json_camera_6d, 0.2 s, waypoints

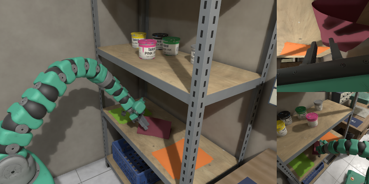R 48 201 1201, 60 77 21, 22 -41 89, 32. Camera 1317, 0 -91 -42
{"arm": {"position": [0.048, 0.201, 1.201], "rotation": [-0.770, 0.485, 0.415, 0.219, -0.409, 0.886], "gripper": 0.032}}

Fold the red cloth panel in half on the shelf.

{"arm": {"position": [0.013, 0.200, 1.227], "rotation": [-0.787, 0.470, 0.399, 0.211, -0.404, 0.890], "gripper": 0.032}}
